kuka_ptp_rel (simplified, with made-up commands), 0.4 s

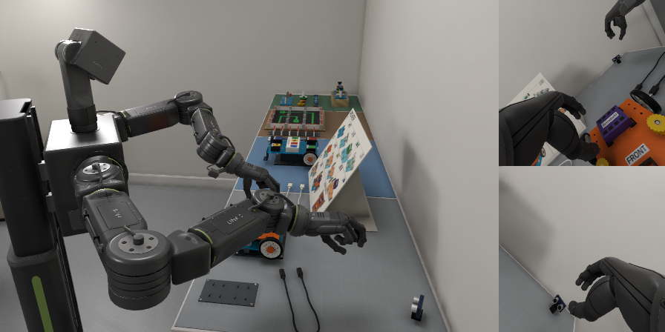R joints 94 88 -99 120 16 -56 83, 544 -446 157, 53 -23 -81, 75 -32 58, 26, tips 13 20 104, 20 59 105, 5 59 105, -8 34 56, -18 33 50. L joints 98 14 -98 112 41 -65 83, 483 -119 124, 24 -15 -96, -82 50 -28, 49, tips 13 -9 104, 20 -70 105, 6 -70 105, -8 -34 56, -18 -32 50. Torso joints 613. Base. Camera 90 -1062 645, 32 87 -38, 93 -36 -1

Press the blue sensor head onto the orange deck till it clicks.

R: PTP_REL {A1 2.88, A2 -12.84, A3 -1.65, A4 -22.12, A5 17.65, A6 -3.53, A7 -6.60}
R: GRIP(26.3)
R: SET_thumb({thumb_x -0.3, thumb_y -9.5, thumb_z 2.8})
R: SET_index({index_x 0.4, index_y 3.7, index_z 0.8})
R: SET_middle({middle_x 0.0, middle_y 3.4, middle_z 1.8})
R: SET_ring({ring_x -0.4, ring_y 0.4, ring_z 0.9})
R: SET_little({little_x -0.7, little_y 0.0, little_z 1.2})
L: PTP_REL {A1 -3.34, A2 20.42, A3 -3.50, A4 16.14, A5 -23.57, A6 6.32, A7 4.74}
L: GRIP(38.4)
L: SET_thumb({thumb_x -0.2, thumb_y -3.0, thumb_z 0.4})
L: SET_index({index_x 0.0, index_y 2.8, index_z -0.1})
L: SET_middle({middle_x 0.0, middle_y 2.4, middle_z 0.3})
L: SET_ring({ring_x 0.1, ring_y 0.5, ring_z 0.1})
SET_torso({t1 -1.1})
